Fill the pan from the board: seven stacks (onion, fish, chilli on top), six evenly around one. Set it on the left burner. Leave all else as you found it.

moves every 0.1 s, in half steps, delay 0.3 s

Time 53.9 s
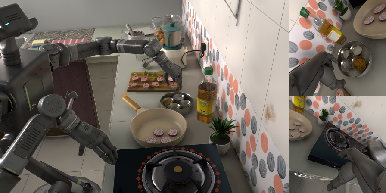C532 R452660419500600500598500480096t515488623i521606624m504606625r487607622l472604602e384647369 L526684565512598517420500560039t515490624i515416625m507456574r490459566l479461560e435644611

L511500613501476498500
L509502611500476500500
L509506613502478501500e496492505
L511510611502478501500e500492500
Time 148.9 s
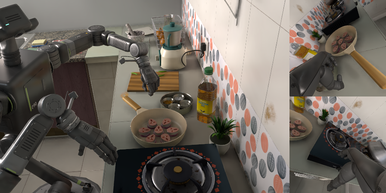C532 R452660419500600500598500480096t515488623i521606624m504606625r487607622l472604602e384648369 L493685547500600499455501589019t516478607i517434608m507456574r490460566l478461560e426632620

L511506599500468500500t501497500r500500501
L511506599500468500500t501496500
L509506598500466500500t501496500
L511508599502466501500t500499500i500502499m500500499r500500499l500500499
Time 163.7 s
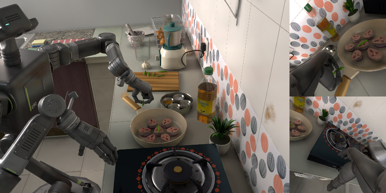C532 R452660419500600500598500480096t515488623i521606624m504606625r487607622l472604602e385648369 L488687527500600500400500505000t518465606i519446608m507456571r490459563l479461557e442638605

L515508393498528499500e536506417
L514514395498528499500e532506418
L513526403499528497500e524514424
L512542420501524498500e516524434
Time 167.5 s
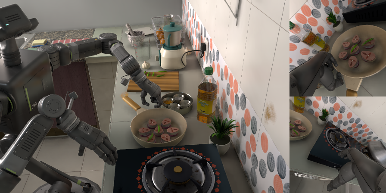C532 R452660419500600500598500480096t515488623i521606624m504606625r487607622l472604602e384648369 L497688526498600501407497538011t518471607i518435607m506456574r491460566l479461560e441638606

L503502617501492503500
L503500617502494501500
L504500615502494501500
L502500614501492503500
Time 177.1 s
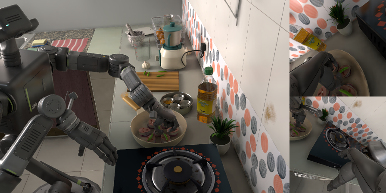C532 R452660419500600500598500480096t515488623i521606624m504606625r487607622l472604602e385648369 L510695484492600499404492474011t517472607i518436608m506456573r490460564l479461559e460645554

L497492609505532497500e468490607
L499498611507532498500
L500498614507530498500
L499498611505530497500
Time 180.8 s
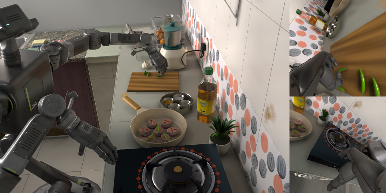C532 R452660419500600500598500480096t515488623i521606624m504606625r487607622l472604602e385648369 L511700622525596512456500590009t517470607i518436608m506457574r490460566l478461559e417639625

Li501506500
Lt500498500i501505500
Lt500501499i500501499
Lt500500499i500501499m500500499r500500499l501500499
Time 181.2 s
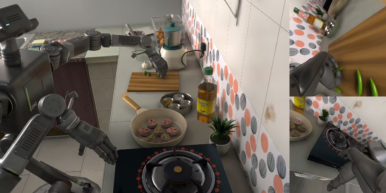C532 R452660419500600500598500480096t515488623i521606624m504606625r487607622l472604602e385648369 L511703621525596512456500590001t517466607i519443608m506457574r490460566l478461559e418641625

Lt500499499i500502499m500500498r500500498l501500498
L498490499m500500497
L498480499r500500498
L498462499500500500500t500498499i500502499m500500498l500499499
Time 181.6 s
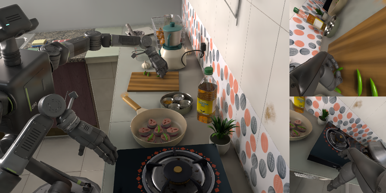C532 R452660419500600500598500480096t515488623i521606624m504606625r487607622l472604602e385648369 L511703621525596512456500590000t517466606i519445608m506456574r490460565l479461559e418641625

L498452499
L499462497
hold
hold
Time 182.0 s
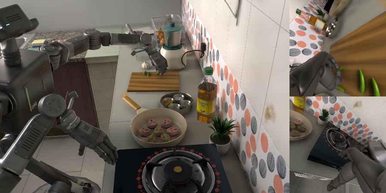C532 R452660419500600500598500480096t515488623i521606624m504606625r487607622l472604602e385648369 L511699622525596512456500590000t517465606i519445608m506456571r490460563l479461557e417640625

hold
L501486471500502500500
L503474440500504500500
L505470411500506500500
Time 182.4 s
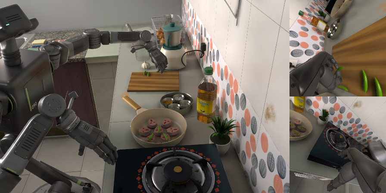C532 R452660419500600500598500480096t515488623i521606624m504606625r487607622l472604602e385648369 L511695621525596512456500590000t517465606i519445608m506456570r490460563l479460557e417638625

L505474398500506500500
L505480392500506500500
L505484390500506500500e520494490
L505490390498506499500
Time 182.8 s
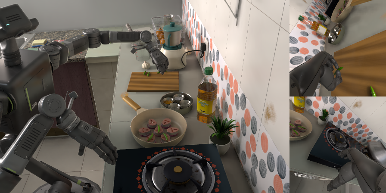C532 R452660419500600500598500480096t515488623i521606624m504606625r487607622l472604602e385648369 L512691611525596512458500591000t517465606i519445608m506456570r490460563l479460557e417638626

L505494390498506499500
L505496390
L505494390500504500500
L505494392500506500500
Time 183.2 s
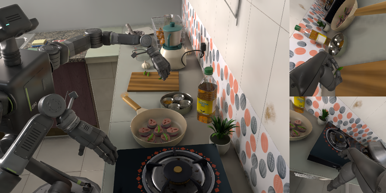C532 R452660419500600500598500480096t515488623i521606624m504606625r487607622l472604602e385648369 L514688589525596510462500593000t517465606i519445608m506456570r490460563l479460557e420637624

L503496391500506500500
L505496392501506498500e546500463
L505496390501506498500e551496456
L505494392500506500500
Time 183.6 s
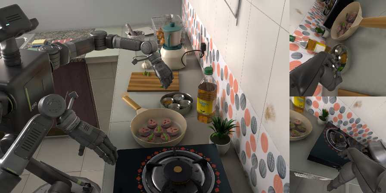C532 R452660419500600500598500480096t515488623i521606624m504606625r487607622l472604602e385648369 L515688563526596509466500594000t517465606i519445608m506456570r490460563l479460557e428639618

L503494391498506499500
L505496392498504499500
L507498392500504500500
L506500394501506498500e548498432
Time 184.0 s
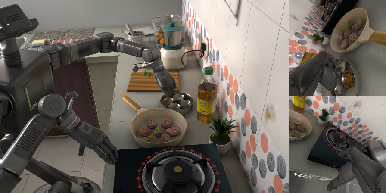C532 R452660419500600500598500480096t515488623i521606624m504606625r487607622l472604602e385648369 L517688540526596508470500595000t517465606i519445608m506456570r490460563l479460557e438639610

L505502392501506498500
L504506394498506499500
L504514394498506499500
L505526405
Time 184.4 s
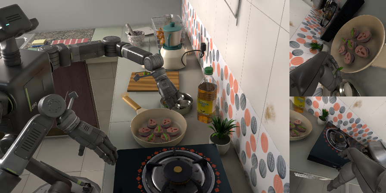C532 R452660419500600500598500480096t515488623i521606624m504606625r487607622l472604602e385648369 L518688521526596508473500596000t517465606i519445608m506456570r490460563l479460557e448640597

L504538419501504498500
L502542450e514516452
L499534478500502500500
L499518497
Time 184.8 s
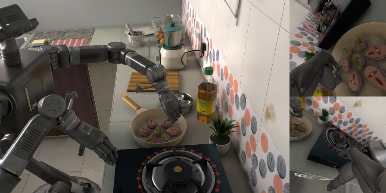C532 R452660419500600500598500480096t515488623i521606624m504606625r487607622l472604602e384648369 L519691499527596506477500597000t517465606i519445608m506456570r490460563l479460557e455642581

hold
hold
hold
hold
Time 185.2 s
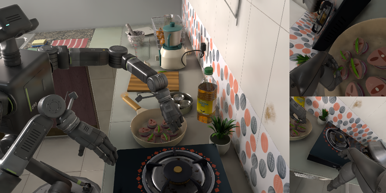C532 R452660419500600500598500480096t515488623i521606624m504606625r487607622l472604602e385648368 L520698492527596506478500598000t517465606i519445608m506456570r490460563l479460557e457645574

hold
L499498504
L498498506
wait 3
L499500502t500499500
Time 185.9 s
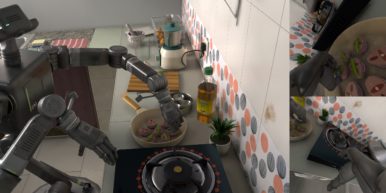C532 R452660419500600500598500480096t515488623i521606624m504606625r487607622l472604602e384648368 L520698492527596506478500598000t517465606i519445608m506456570r490460563l479460557e457645575

L499502502t500499500i500501500
Lt500501500i500499500
Lt500502500i500498500
Lt500503500i500497500
L497494501t500503500i499496500
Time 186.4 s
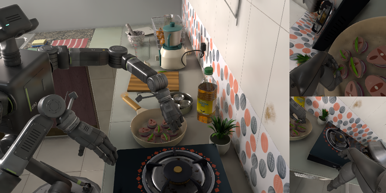C532 R452660419500600500598500480096t515488623i521606624m504606625r487607622l472604602e384648368 L520699492527596506478500598000t517465606i519445608m506456570r490460563l479460557e457645575

L496480505500498500500t500505500i499492499m500500502r500500502l500500501
L495462515498496499500t500503500l500500502
L489452547498488499500t500501500m500500502r500500502
L482454578498482499500m500500502r500500502
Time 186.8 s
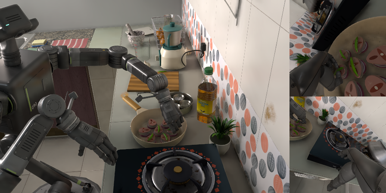C532 R452660419500600500598500480096t515488623i521606624m504606625r487607622l472604602e385648368 L520699492527596506478500598003t517468606i519443608m506456570r490460563l479460557e457645575

L476464602496478499500m500500502l500501501
L474478609496476499500e453482596
L473488611498474499500
L473492613498474499500l501500500
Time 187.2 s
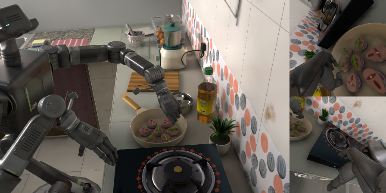C532 R452660419500600500598500480096t515488623i521606624m504606625r487607622l472604602e384648368 L518691501527596507471501596010t517471606i518436607m506457573r490460565l478460559e454641584

L473498613498476499500
L473500611496478499500
L473502611498476499500
L473500611498476499500
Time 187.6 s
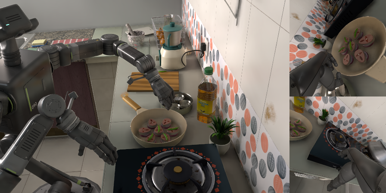C532 R452660419500600500598500480096t515488623i521606624m504606625r487607622l472604602e384648369 L512688524526596510454504589010t517471606i518435608m506457574r490460566l478461559e443638603

L473500611499476497500
L473500611499476497500
L473500611498476499500
L473500613496476499500
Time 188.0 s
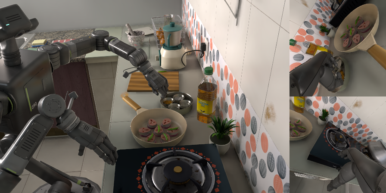C532 R452660419500600500598500480096t515488623i521606624m504606625r487607622l472604602e385648369 L507688547525596512440506580010t517471606i518435608m506457574r490460566l479461559e428638618

L471500611497476497500
L472500609499476497500
L474500609499476497500
L476502610499476497500
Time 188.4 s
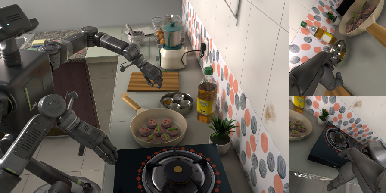C532 R452660419500600500598500480096t515488623i521606624m504606625r487607622l472604602e385648369 L502688571525596515427508568010t517471606i518435608m506457574r490460566l479461559e412635628

L474502614499476497500
L473500611499476497500e441488512
L473500611499476497500
L474504609499476497500
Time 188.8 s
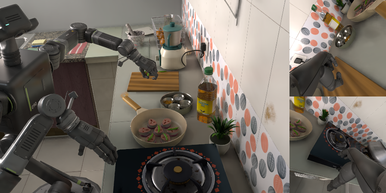C532 R452660419500600500598500480096t515488623i521606624m504606625r487607622l472604602e385648369 L497689591524596517418511556010t517471606i518435608m506457574r490460566l479461559e397631633

L474512609501476498500
L476520604501476496500
L481532576501480498500
L489538547501486498500
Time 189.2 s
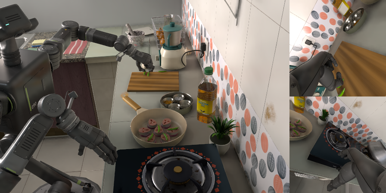C532 R452659419500600500598500480096t515488623i521606624m504606625r487607622l472604602e385648369 L491690617522595520409513539010t517471606i518435608m506457574r490460566l479461559e385628635

L496526520
hold
L501498498500498500500
hold
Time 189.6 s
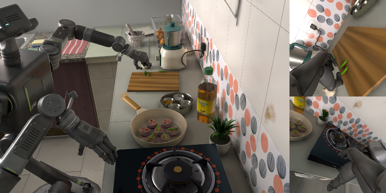C532 R452659419500600500598500480096t515488623i521606624m504606625r487607622l472604602e385648369 L487696634521595523404515526010t517471606i518435608m506457574r490460566l479461559e382626635

hold
L500512494500498500500t500498500i500502500
L499526489500496500500t500495500i500505500
L499526491500496500500
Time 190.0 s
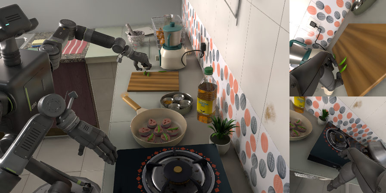C532 R452660419500600500598500480096t515488623i521606624m504606625r487607622l472604602e385648369 L487698635521595523404515524010t517471606i518435608m506457574r490460566l479461559e382627635

L499516496i500505500
Li500505500
Lt500499500i500505500
Lt500498500i500505500
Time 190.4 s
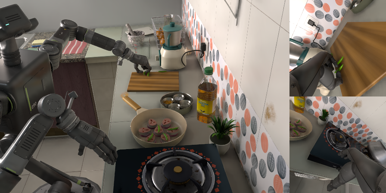C532 R452660419500600500598500480096t515488623i521606624m504606625r487607622l472604602e385648369 L487702634520595524404515522004t517467606i518439608m506457574r490460566l479461559e383627635

Lt500497500i500505500
Li501505500
L498500499t500500499i500502498r500500499
L498494499m500500498r500500498l500500499
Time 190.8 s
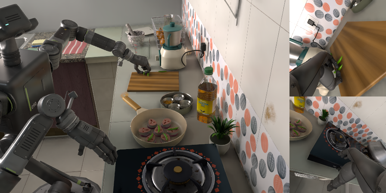C532 R452659419500600500598500480096t515488623i521606624m504606625r487607622l472604602e385648369 L487702634521595524404515522000t517465606i519444608m506457574r490460566l479461559e384627635

L498484499i500501498m500500497r500500497l500500498
L500464500t500498500i500502500
L501452498e483500501
L499464497
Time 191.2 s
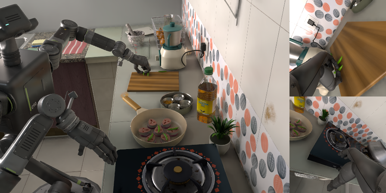C532 R452660419500600500598500480096t515488623i521606624m504606625r487607622l472604602e385648369 L487702634520595524404515522000t517465606i519445608m506457574r490460565l479461559e383627635

L499482497
hold
hold
hold
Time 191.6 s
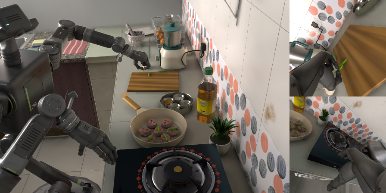C532 R452660419500600500598500480096t515488623i521606624m504606625r487607622l472604602e385648369 L487695634520595524404515522000t517465607i519446609m506457571r490460563l479461557e381627635

hold
L501498496
hold
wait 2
L507486466500502500500
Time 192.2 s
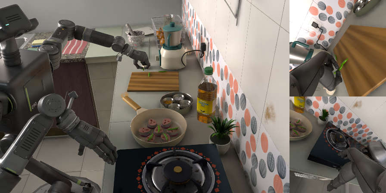C532 R452659419500600500598500480096t515488623i521606624m504606625r487607622l472604602e385648369 L487695634520595524404515522000t517465607i519446609m506457571r490460563l479461557e381627635

L514474433500506500500
L519470405502508501500
L522476396502510501500
L526482386500510500500
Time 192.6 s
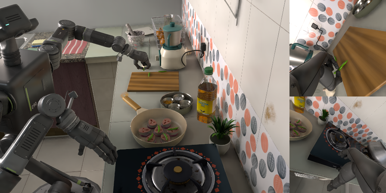C532 R452659419500600500598500480096t515488623i521606624m504606625r487607622l472604602e385648369 L488693630520595523404515523000t517465607i519446609m506457571r490460563l479461557e381627635

L524486386500510500500
L524492384500510500500
L524494384500510500500
L524496386500508500500
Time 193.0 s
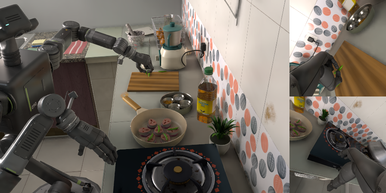C532 R452660419500600500598500480096t515488623i521606624m504606625r487607622l472604602e385648369 L493689608522595522405515529000t517465607i519446609m506457571r490460563l479461557e388629635

L522496385500508500500
L522496385500510500500e582514470
L524496386500510500500
L524494386499510497500
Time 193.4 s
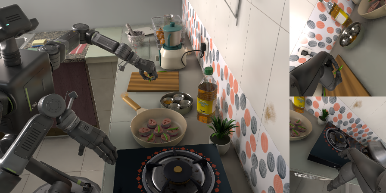C532 R452660419500600500598500480096t515488623i521606624m504606625r487607622l472604602e385648369 L498688584523595521408515535000t517465607i519446609m506457571r490460563l479461557e401632632

L523498387500508500500
L523496387500508500500
L524496386500508500500e582512439
L521498387501510498500e577508433
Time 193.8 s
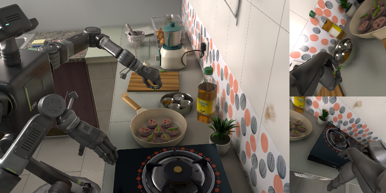C532 R452660419500600500598500480096t515488623i521606624m504606625r487607622l472604602e385648369 L503688561525595519410515542000t517465607i519446609m506457571r490460563l479461557e418636625

L524500386501510498500e576508424
L523506387498510499500e569510420
L520512389498510499500t501498499i500501499m500500499r500499499l500500499
L519524399500508500500
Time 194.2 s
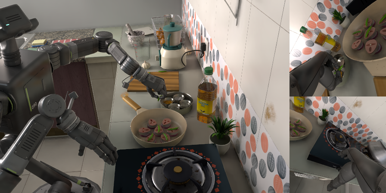C532 R452660419500600500598500480096t515488623i521606624m504606625r487607622l472604602e385648369 L508688537526595518413515547000t517465607i519446609m506457571r490460563l479461557e436638612

L518536409500508500500
L510542440
L503538473499504497500
L499522497
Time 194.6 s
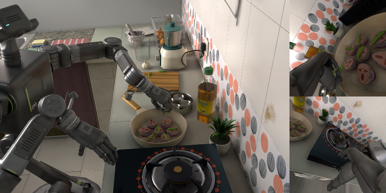C532 R452660419500600500598500480096t515488623i521606624m504606625r487607622l472604602e385648369 L512691517527595516416515552000t518465607i519446608m506457570r490459563l479461557e449641595

hold
hold
L500498500
hold
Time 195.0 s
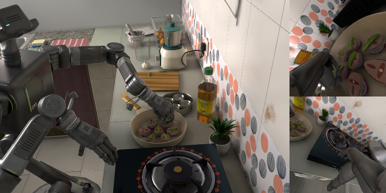C532 R452660419500600500598500480096t515488623i521606624m504606625r487607622l472604602e385648369 L514698509527595516417515554000t518465606i519445608m506457570r490459562l478461556e451646588

hold
L497500501t500499500i500501500
Lt500501500i500499500
L499500504t500502500i500498500
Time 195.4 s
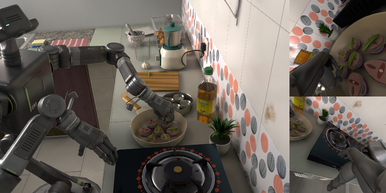C532 R452660419500600500598500480096t515488623i521606624m504606625r487607622l472604602e385648369 L514699508528595515418515555000t518465606i519445608m506457570r490459562l478461556e451646588

Lt500503500i500497500
Lt500503500i499497500
L497496501t500506501i499493500m500500501r500500501l500500501
L498480506500498500500i499493500m500500502r500500502l500500502
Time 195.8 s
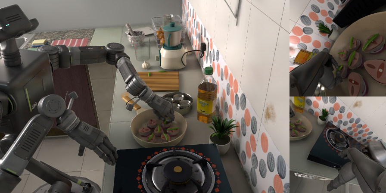C532 R452660419500600500598500480096t515488623i521606624m504606625r487607622l472604602e385648369 L514699508528595515418515555000t518465606i519445608m506457570r490459562l478461556e451647588

L497462516499498502500m500500502
L491452546499496504500t500500499i500498499m500500502r500500502e485470537
L486454580496492505500t500499499m500500502l501500501e468466563
L482464604496490507500r500501501
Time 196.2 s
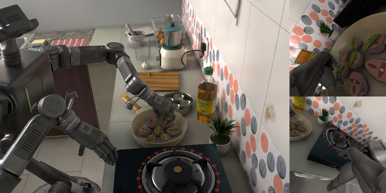C532 R452660419500600500598500480096t515488623i521606624m504606625r487607622l472604602e385648369 L514698509527595516417515554009t518471607i518438608m506457571r490459563l478461557e451646588

L481478614495488509500r500501501
L481488614495490509500
L483494614496490507500
L481498614496490507500
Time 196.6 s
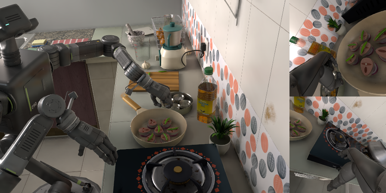C532 R452660419500600500598500480096t515488623i521606624m504606625r487607622l472604602e384648369 L511689526523596515414513549010t518471606i518436607m506457574r490459565l479461559e445640600

L481498614496488507500
L481500614496488507500
L480500616496490507500
L481500614494490506500
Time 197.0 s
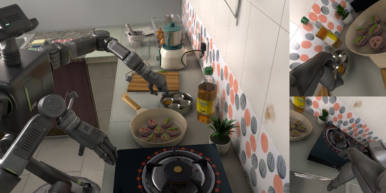C532 R452660419500600500598500480096t515488623i521606624m504606625r487607622l472604602e384648369 L507688549517598513410510542010t518471606i518436607m506457574r490460566l479461559e432638615

L480500616494490506500
L481502614496490507500
L481500614496488507500
L481500614494488506500
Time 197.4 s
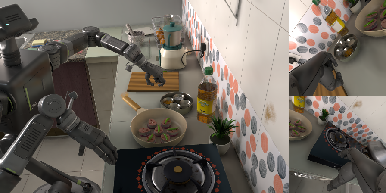C532 R452660419500600500598500480096t515488623i521606624m504606625r487607622l472604602e384648369 L503688573511599510406507534010t518471606i518436607m506457574r490460566l479461559e416635626

L481500614494490506500
L481502614494490504500
L482504610494490504500
L480512611494488506500
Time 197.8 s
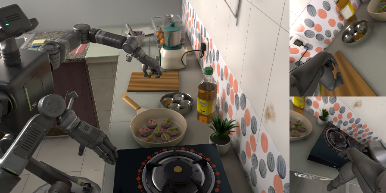C532 R452660419500600500598500480096t515488623i521606624m504606625r487607622l472604602e384648369 L500689594506600507404504528010t518471606i518436607m506457574r490460566l479461559e403632631

L482520604494490504500
L486534580497492503500
L493540546499494504500
L496528518
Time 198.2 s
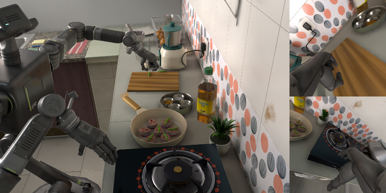C532 R452660419500600500598500480096t515488623i521606624m504606625r487607622l472604602e384648369 L495691620502600501402501519010t518471606i518436607m506457574r490460566l479461559e395630633

hold
hold
hold
hold
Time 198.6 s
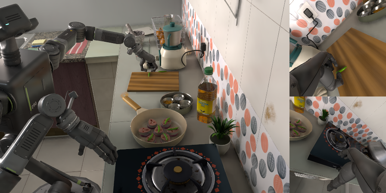C532 R452660419500600500598500480096t515488623i521606624m504606625r487607622l472604602e384648369 L494698630500600500401500516010t518471606i518436607m506457574r490460566l479461559e395630633

hold
L499514496500502500500t500495500i500505500
L500528494500504500500
L500528494500504500500
L499514497t500498500i501505500
